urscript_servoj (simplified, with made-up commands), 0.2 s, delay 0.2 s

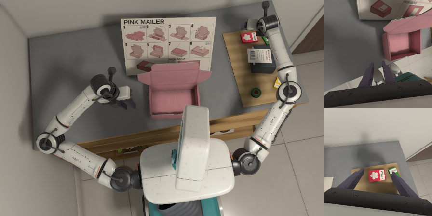R joints 114 43 -113 51 -84 68 -158, 696 -460 109, 48 -13 -87, -26 -97 0, 103. L joints 103 58 -70 114 -60 100 -121, 362 190 141, -2 -30 -95, -9 -95 31, 30. Torso joints 203. Base. Camera -81 110 1373, 32 -5 -95, -14 -99 0
right: servoj([1.9825, 0.7472, -1.9718, 0.8939, -1.4612, 1.1820, -2.7529])
right: rq_move(50)
left: servoj([1.7918, 1.0180, -1.2141, 1.9865, -1.0452, 1.7453, -2.1099])
left: rq_move(196)
set_torso([0.203])
set_base([0.000, 0.000, 0.0000])

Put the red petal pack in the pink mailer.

right: servoj([1.9272, 0.7567, -2.0440, 0.9496, -1.4718, 1.0801, -2.6502])
set_base([0.000, 0.000, -0.0001])
